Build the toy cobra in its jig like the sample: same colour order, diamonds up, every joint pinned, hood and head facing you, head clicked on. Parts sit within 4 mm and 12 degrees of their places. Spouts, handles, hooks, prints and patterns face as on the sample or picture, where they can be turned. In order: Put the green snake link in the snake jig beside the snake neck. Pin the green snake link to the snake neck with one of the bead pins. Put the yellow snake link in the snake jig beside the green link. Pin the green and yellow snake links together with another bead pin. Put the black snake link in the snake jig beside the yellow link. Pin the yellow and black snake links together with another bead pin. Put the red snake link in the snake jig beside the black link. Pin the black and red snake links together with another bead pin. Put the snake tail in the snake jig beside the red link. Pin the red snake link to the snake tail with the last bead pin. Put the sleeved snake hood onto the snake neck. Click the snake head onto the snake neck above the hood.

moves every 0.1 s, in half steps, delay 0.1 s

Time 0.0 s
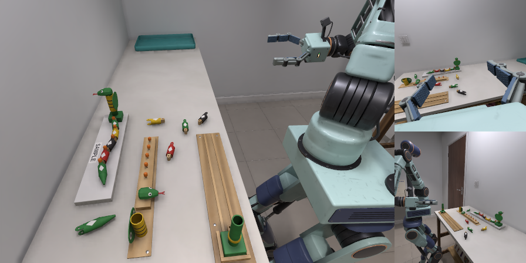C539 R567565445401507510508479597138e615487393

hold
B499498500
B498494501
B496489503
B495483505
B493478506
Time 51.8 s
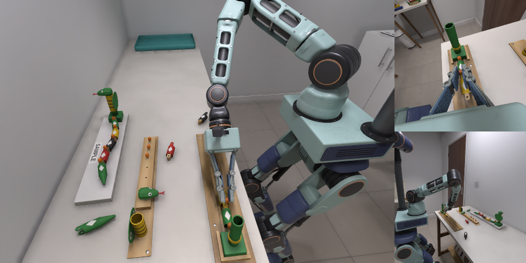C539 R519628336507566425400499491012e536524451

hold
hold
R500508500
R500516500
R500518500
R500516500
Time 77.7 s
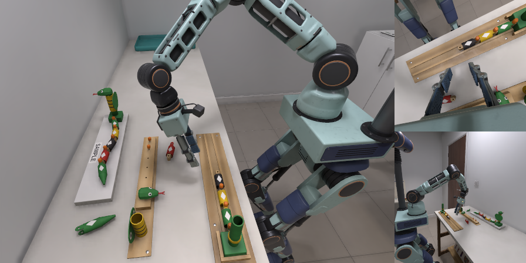C539 R496623371533594498497499400052e528512424

R478502520501456497500
R476504519503456497500e479526487
R476504519504456494500
R478502519503456492500
R478502519505458491500
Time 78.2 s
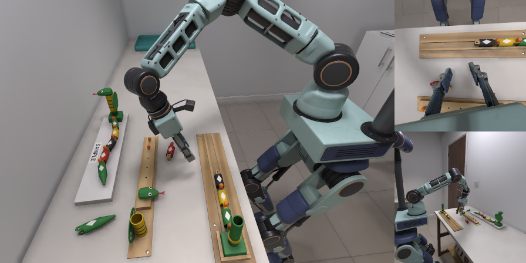C539 R489624377535593514538499408052e523518421

R478504519508458492500
R478504519508458492500
R478504519509458490500e481526471
R478506519512460488500e482528469
R478508519515460489500e484524463
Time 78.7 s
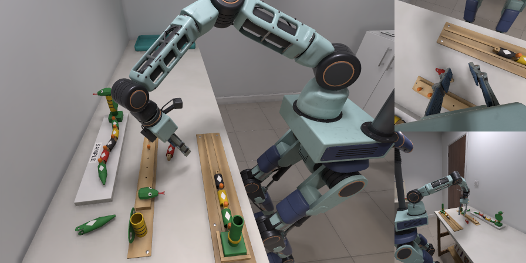C539 R483625382534588534571499430052e518524414

R478506519516460491500e488518462
R480506520518460490500e490518461
R479508518520462491500e490520463
R479512516521462493500
R479512516521462493500
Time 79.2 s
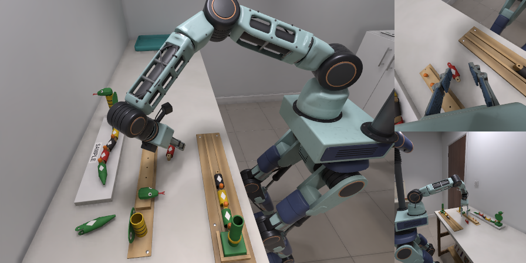C539 R477627388525577558592500461052e514531403

R482510514520468496500
R487512510516476497500
R491514508513482499500
R492514508508486499500
R493510505506490499500
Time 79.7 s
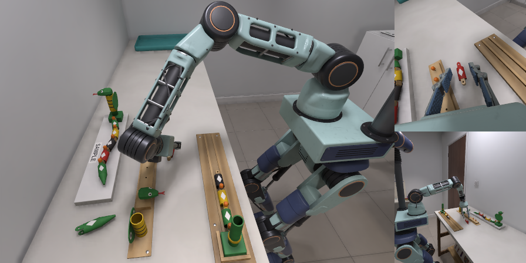C539 R473631391511566574599500485052e513534395

R496510502504494500500
R500508500
R500504500
hold
hold
hold
